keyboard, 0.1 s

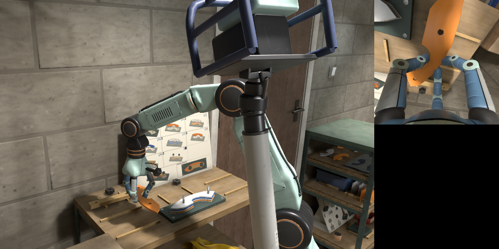R -157 540 990, 0 100 0, -90 0 -44, 24, tips 0 -24 147, 15 11 144, -13 11 144. Base. Camera 1480, 1 27 96, 100 -2 0

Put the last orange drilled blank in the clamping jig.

> d18 w12 e8 x15 index 1 -1 0 middle -1 -1 0
